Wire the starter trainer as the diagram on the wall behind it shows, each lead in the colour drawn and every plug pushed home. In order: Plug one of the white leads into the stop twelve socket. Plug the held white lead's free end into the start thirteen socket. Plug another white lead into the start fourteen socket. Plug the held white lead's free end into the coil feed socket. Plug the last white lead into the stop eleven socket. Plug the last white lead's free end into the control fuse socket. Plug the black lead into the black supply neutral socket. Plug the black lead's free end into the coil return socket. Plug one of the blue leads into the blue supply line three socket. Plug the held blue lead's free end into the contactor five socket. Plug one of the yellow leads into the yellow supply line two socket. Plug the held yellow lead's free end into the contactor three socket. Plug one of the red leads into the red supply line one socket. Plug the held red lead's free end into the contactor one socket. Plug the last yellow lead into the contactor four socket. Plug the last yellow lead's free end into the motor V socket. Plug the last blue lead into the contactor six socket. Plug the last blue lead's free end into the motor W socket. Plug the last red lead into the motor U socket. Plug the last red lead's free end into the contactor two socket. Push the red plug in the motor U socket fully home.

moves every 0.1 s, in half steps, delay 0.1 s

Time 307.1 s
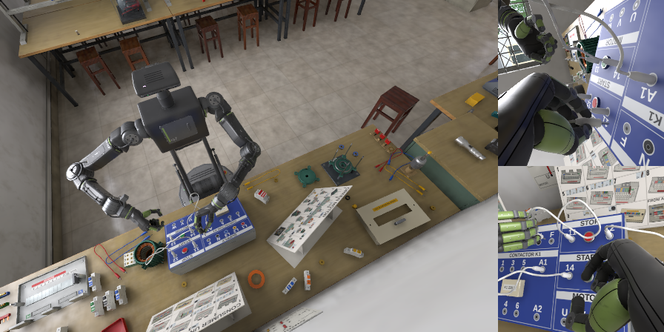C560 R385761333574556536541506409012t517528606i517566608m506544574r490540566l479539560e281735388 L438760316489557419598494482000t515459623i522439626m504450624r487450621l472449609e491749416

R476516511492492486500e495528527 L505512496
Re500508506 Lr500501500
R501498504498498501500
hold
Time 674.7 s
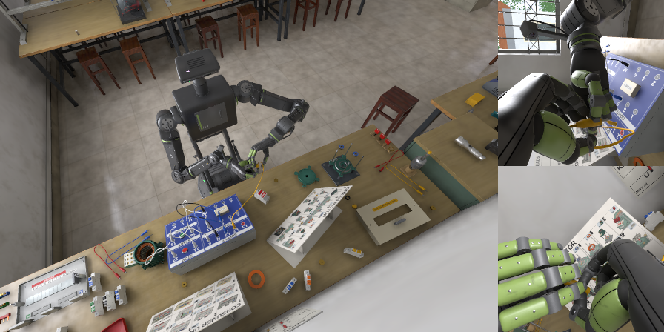C560 R502737384598507516516500401000t517536606i519556607m506545563r490543556l478542550e391782404 L502731384489568427599511496025t515473624i521433625m504433625r487432622l473431609e561733475

hold
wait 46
Lt500495500i500505500m500505500r500505500l500505500
hold
Lt500495500i500505500m500505500r500505500l500505500
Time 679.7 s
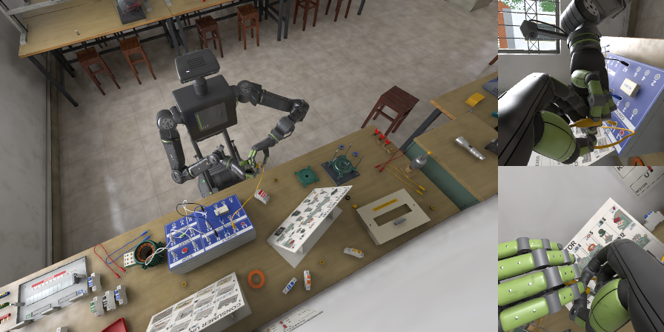C560 R502737384598507516516500401000t517536606i519556607m506545563r490543556l478542550e391782404 L502731384489568428599511496020t515471624i521436625m504436626r487435622l473433609e561733475

Lt500496500i500505500m500506500r500505500l500505500
Lt500496500i500501500m500505500r500505500l500505500
Lt500496500m500506500r500505500l500505500
Lt500496500m500506500r500505500l500505500
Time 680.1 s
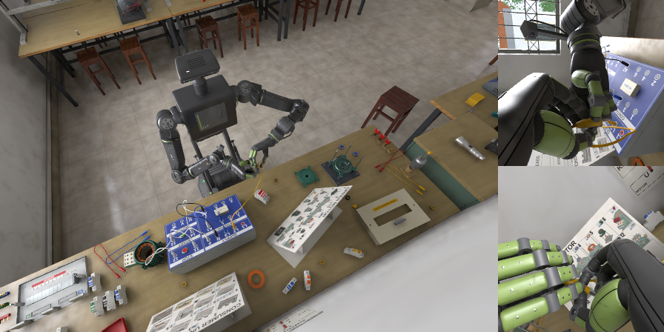C560 R502738384598507516516500401000t517536606i519556607m506545563r490543556l478542550e391782404 L502731384489568428599512496010t515466624i521439626m504442626r487441622l473439609e561733475

Lt500496500m500506500r500505500l500505500
Lt500495500r500506500l500505500
Lt500498499i500502499m500501499l500504500
Lt500493497i500506498m501502498
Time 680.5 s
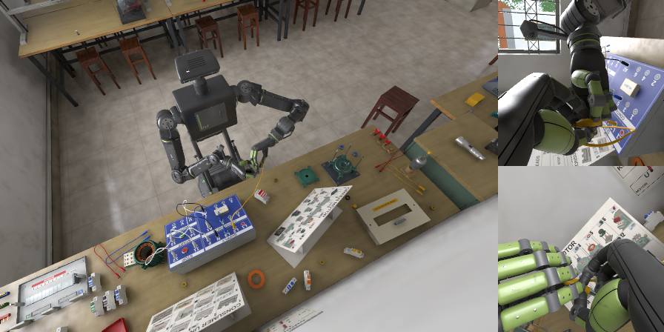C560 R502737384598507516516500401000t517536606i519556607m506545563r490543556l478542550e391782404 L502731384489568428599512496005t515462625i521438626m503448626r487448622l473445609e561733475

Lt501488495i499509497m501503497
Lt501486495i499509497m501504498
Li499509497
Lt501488496
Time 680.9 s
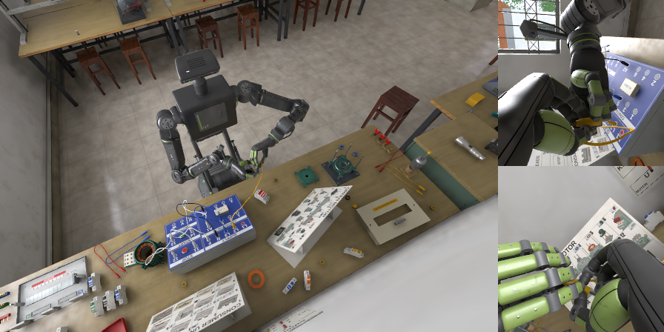C560 R502737384598507516516500401000t517536606i519556607m506545563r490543556l478542550e391782404 L502731384489568428599511496002t515461624i521439625m504448625r487449622l473447609e561733475

hold
hold
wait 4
R510512515 L508510516
R521526528 L520524529
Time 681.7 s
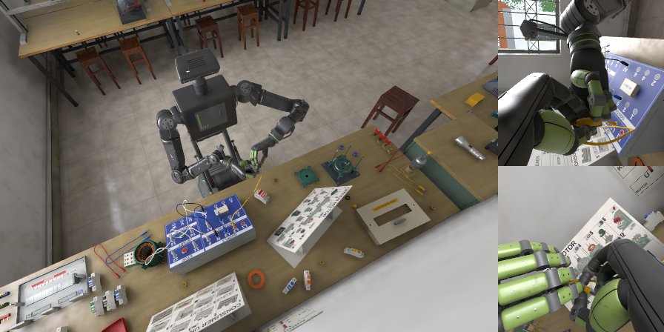C560 R503738385598507516516500401000t517536606i519556607m506545563r490543556l478542550e392782405 L503732385489568428599511496002t515461624i521439625m504448625r487449622l473447609e561734476

R528532534 L526530535
R528532534e518518536 L526530535
R525532533e518516536 L525532533
R525532533e517514539 L524530534
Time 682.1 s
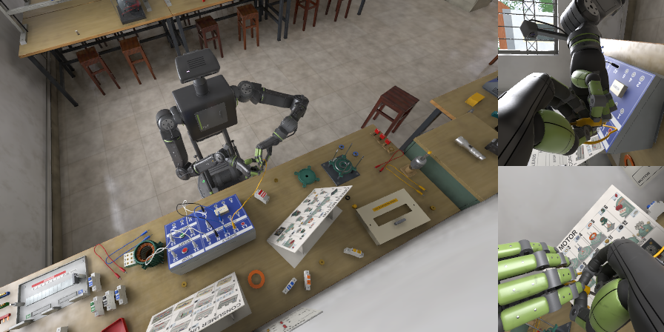C560 R509746392598507516516499401000t517536606i519556607m506545563r490543556l478542550e396786413 L509739393489568427599511496002t515461624i521439625m504448625r487449622l473447609e562735488

R525532533t503511495i502490495e517512540 L524530534
R525532533e517512540 L525530533
R525532533e517512540 L525530533
R527532532e518510542 L525530533
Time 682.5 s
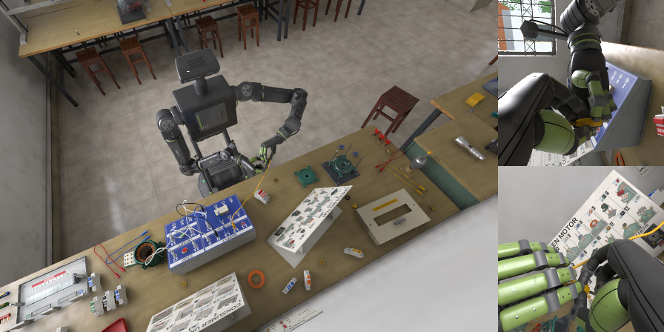C560 R515753399598507516516500401000t517536606i520556608m506545563r490543556l478542550e399789422 L515746400489568427599511496002t515461624i521439625m504448625r487449622l473447609e562733500

R527532532e517506540 L525532533
R525528531e513504529 L524528529
R514518520e509502512 L513516518
L503504507
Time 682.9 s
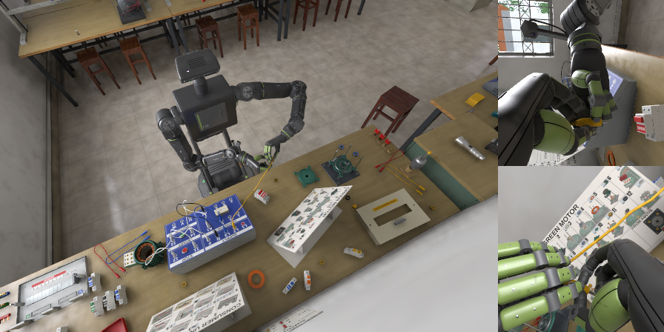C560 R520759405598507516516500401000t518536606i520556608m506545563r490543556l478542550e401790428 L520753406489568427599511495002t515461624i521439625m504448625r487449622l473447609e561729509

hold
hold
hold
R490494491 L488494492
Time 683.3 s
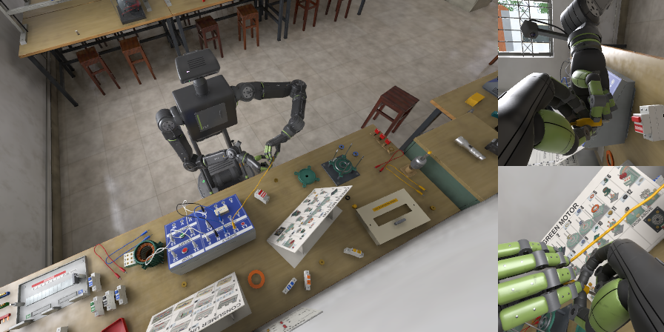C560 R520759405598507516516500401000t518536606i520556608m506545563r490543556l478542550e401790428 L520753406489568428599511495002t515461624i521439625m504448625r487449622l473447609e561729509

R480490480 L480490480
R475488473 L474488476
R475488473 L474488476
R476488477 L476488477
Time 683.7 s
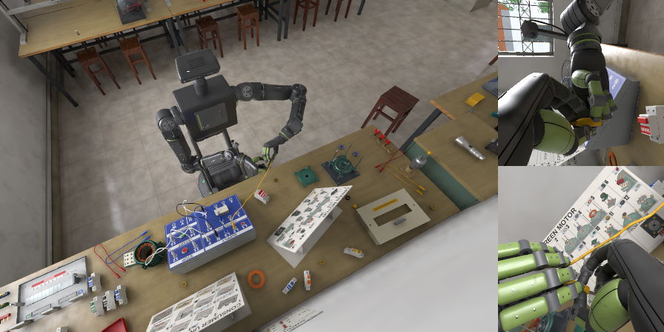C560 R516757400598507516516500401000t517536606i520556608m506545563r490543556l478542550e398790423 L516751401489568428599511496002t515461624i521439625m504448625r487449622l473447609e562733503

R478486476 L476486477t502485494i500510497m500504498
R478486476 L476486477t501487495i500509497
R476488477e481492473 L476488477e501506468
R476488477e480490471 L474488478t502486495i499510497
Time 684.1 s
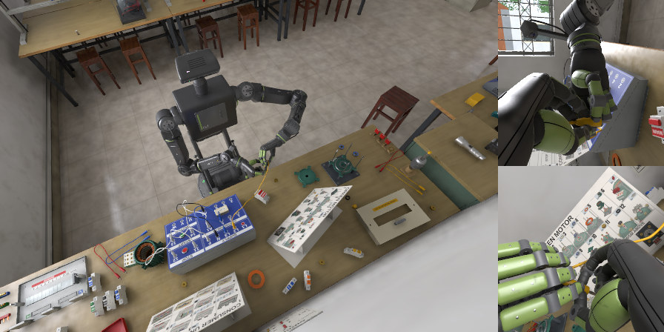C560 R512755395598507516516500401000t517536606i520556608m506545563r490543556l478542550e394788418 L512749396489568428599511496001t515460623i522439625m504449625r487449622l473447609e562736495

R476488477e482490475 L474488478t502488496i499509498m500503499
R476488477e483492477 L474488478
R476486477e483492477 L476488477i499509497
R476486477e483490477 L476488477
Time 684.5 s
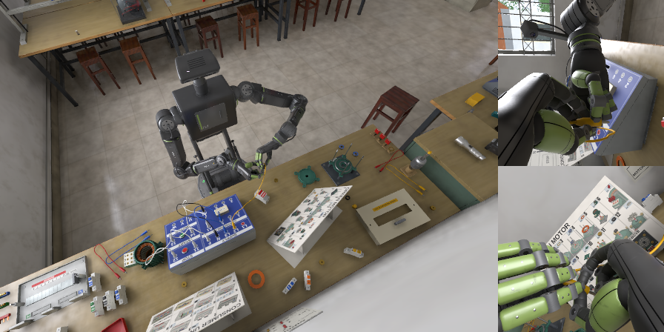C560 R507753389598507516516500401000t517536606i520556608m506545563r490543556l478542550e389787412 L507746390489568428599511496001t515460624i521439626m504449625r487449622l473447609e561738487

R476486477e481490477 L476488477
R476488477e481488477 L474488478
R479488478e481488479 L477488479
R486490486e490492485 L485492489
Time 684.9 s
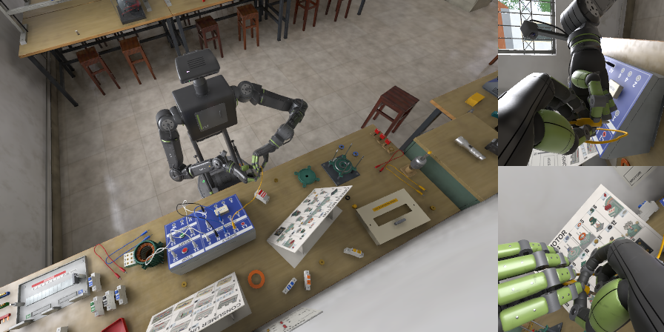C560 R502751384598507516516500401000t517536606i520556608m506545563r490543556l478542550e385784408 L502744385489568428599511496001t515460624i521439626m504449625r487449622l473447609e560738479

Re498498494 L493496498
hold
hold
Rt503508496i500492495 Lt502486494i499510496
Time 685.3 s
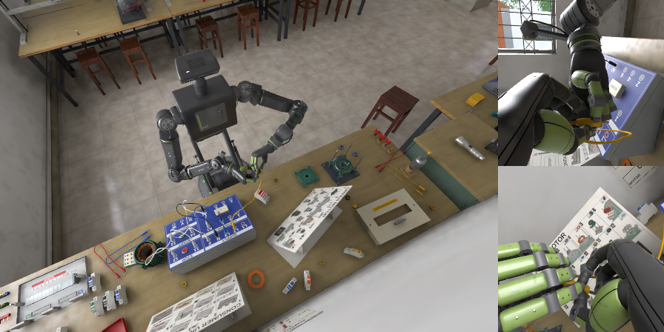C560 R502750384598507516516499401000t517536606i520556608m506545563r490543556l478542550e385784407 L502744385489568428599511496001t515460624i521439626m504449625r487449622l473447609e560739479

Rt501503499i500497499 Lt502488496i500509497
Rt500499500i500501500 Lt502486494i500510496
Rt500497501i501503500 Lt502488496i500509497
Rt500495501i500505500
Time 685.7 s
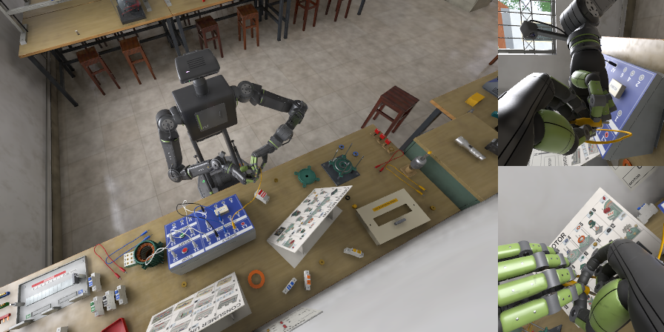C560 R502750384598507516516500401002t516534606i520558608m506545563r490543556l478542550e385784407 L502744384489568428599511496000t515459623i522439625m504449625r487449622l473447609e560739479

Rt501492501i499510500m500499505r500498504l500498504 Lt502489496i499510497
Rt501492501i498508500m500498507l500499503
Rt500498500i498504500m500498507r500498507l501498506
R496500501t500501499m500500506l501499503
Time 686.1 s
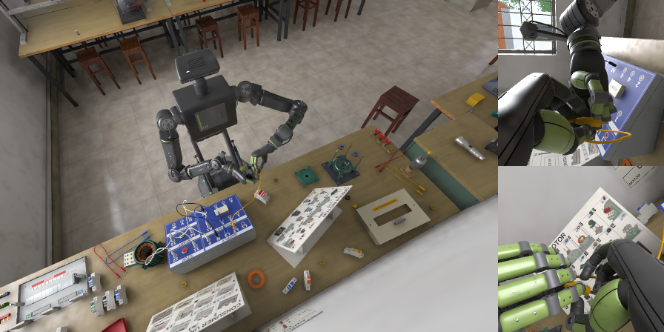C560 R502750384598507516516500401014t517526607i518566608m506543569r490541560l478540554e385784407 L502744385489568428599511496000t515459623i522438626m504450625r487449622l473447609e560739479

R489510498m500500505r500500504l500500502
R479518495r500500502l500500502
R463518493r500500502
R450510491501502502500r500500502 Li499512496r500501500l500501500
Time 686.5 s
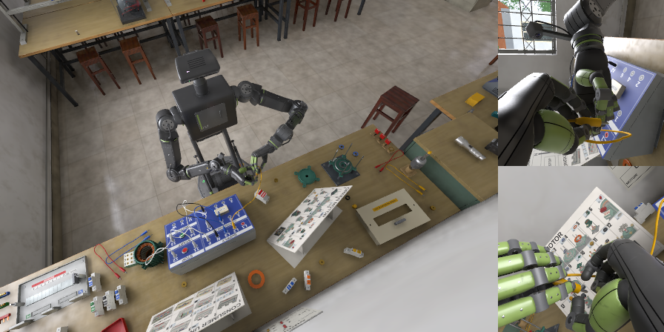C560 R498753383598507516516500401012t517528606i518566608m506543574r490540564l478539558e379784408 L502744385489568428599511496000t515459623i522438626m504450625r487449622l473447609e560739479

R434502491504502509500l500500502e437480481
R427492489506504517500e433466463 L493498498
R429482488509506529500l501500501 L471498485497502499500
R436474490512508536500 L448498470497504497500
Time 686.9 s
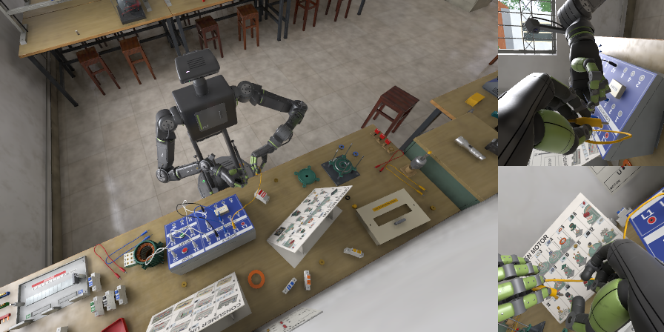C560 R484753380597519513513506401012t517528606i518566608m506543574r490541566l478539559e367778402 L500744383489568427599511495000t515459623i522439626m504450625r487450622l473448609e559739477

R441472490514508544500 L437498464
R443474492517506549500 L435500465497502497500
R441474490517504551500 L437502464496502495500
R438476489517504549500 L439502463496504495500t503488496
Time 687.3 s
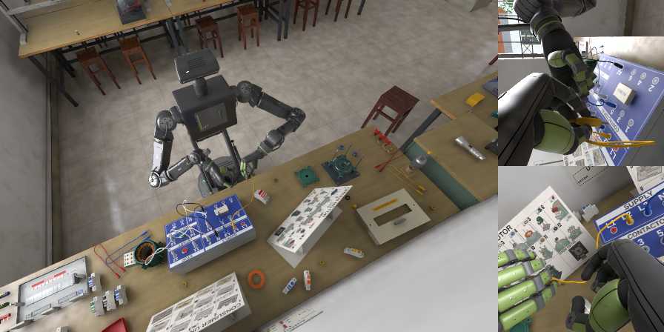C560 R471749377587548513503520402012t517528606i518566608m506543574r490541566l479539559e367765387 L486745375489567426599508493000t515459623i522439626m504450625r487450622l473448609e555741463

R430478486517500549500 L439506463496504495500t502488495i499510497
R420482481518494549500 L441510463496504495500t502486495i499511497m500503499
R410488476516488543500e453428473 L443512462494504496500t502487495i499510497
R403494475516484537500e415422491 L445516461494504496500t501489496
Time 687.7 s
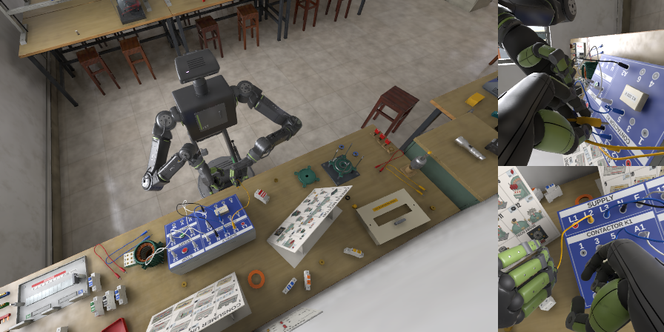C560 R454747373565572522497532405012t517528606i518566608m506543574r490541566l479539559e363750378 L474747366489565425599505490000t515458623i522438626m504450625r487450622l473448609e547743450

R395502471512478525500e388436521 L448524460496504495500
R392508468506474511500e379464554 L453528460494504496500t502489496
R399516470499472498500e382484579 L462532463494504496500
R408520473496472489500e385472593 L470532466494504496500t502488495i499512496m501503498
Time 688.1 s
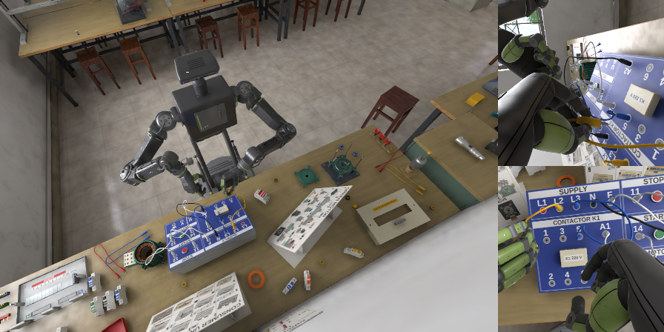C560 R433749368552578535508537407012t517528606i518566608m506543574r490541566l479539559e344742383 L465752357489563423599501487000t515458623i522438626m504451625r487450622l473448609e541744443

R425520477492474486500e400454587 L481530473496504495500t502489496i499511497
R444516483492480484500e423450574 L490528480497504497500l500501500
R458514486492482484500e451470557 L498524484497502497500
R461514487492484486500e475514548 L496524484497502497500
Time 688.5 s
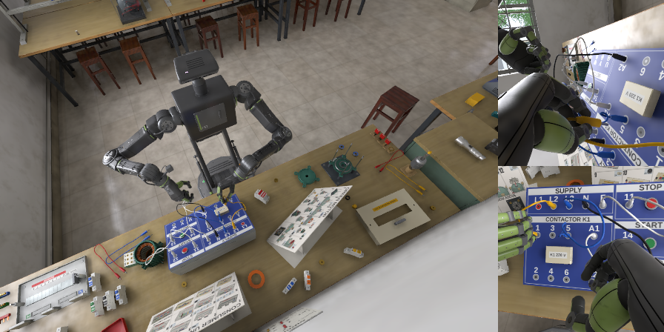C560 R417754363554573542530530409012t517528606i518566608m506543574r490541566l479539559e321732403 L461760351489562422599497484000t515458623i522438626m504451624r487450622l473449609e535747438

R454520485491482482500e497568548 L495528482497502497500
R436528479486476473500 L499536479497502497500
R424536475483470466500 L501542480497504497500
R422538476480468465500 L505536485
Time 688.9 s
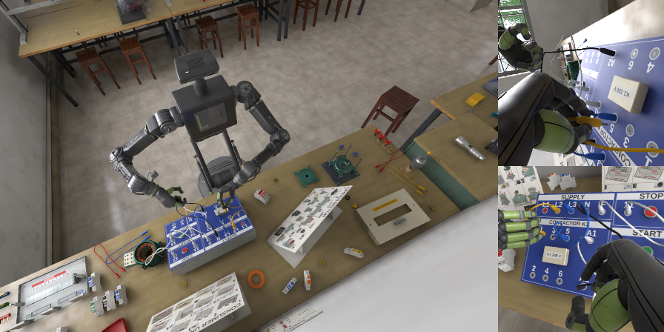C560 R404759358560566546549515414012t517528606i518566608m506543574r490541566l479539559e322750415 L460768346489560421598495482000t515458623i522438626m504451624r487450622l473449609e532750437

R440532482482474470500 L507526489
R471516492490486485500
R494502500496494495500
hold
